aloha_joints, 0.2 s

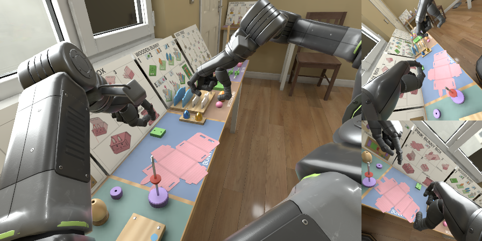R joints 108 11 -78 116 64 -97 85, 423 69 219, 0 0 -100, 96 27 0, 30, tips 16 16 107, 16 78 107, 6 44 74, -10 40 66, -21 39 59. L joints 69 71 -38 107 109 -76 -33, 470 287 202, 5 -9 -99, -42 90 -10, 0, tips 33 -78 95, 29 -110 121, 5 -41 64, -10 -38 59, -22 -38 54. Torso joints 158. Base. Camera 127 475 473, 60 -59 -54, -72 -70 -4
[1.201, 1.237, -0.672, 1.864, 1.900, -1.322, -0.574, 0.00, 0.033, -0.078, 0.095, 0.029, -0.110, 0.121, 0.005, -0.041, 0.064, -0.010, -0.038, 0.059, -0.022, -0.038, 0.054, 1.886, 0.197, -1.370, 2.029, 1.114, -1.694, 1.487, 0.31, 0.016, 0.016, 0.107, 0.016, 0.078, 0.107, 0.006, 0.044, 0.074, -0.010, 0.040, 0.066, -0.021, 0.039, 0.059, 0.158, 0.000, 0.000, 0.000]

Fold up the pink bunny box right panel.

[1.139, 1.229, -0.685, 1.862, 1.891, -1.280, -0.638, 0.01, 0.033, -0.078, 0.095, 0.029, -0.110, 0.122, 0.005, -0.041, 0.064, -0.010, -0.038, 0.059, -0.022, -0.038, 0.054, 1.886, 0.197, -1.370, 2.028, 1.114, -1.694, 1.487, 0.31, 0.016, 0.016, 0.107, 0.016, 0.078, 0.107, 0.006, 0.044, 0.074, -0.010, 0.040, 0.066, -0.021, 0.039, 0.059, 0.158, 0.000, 0.000, 0.000]
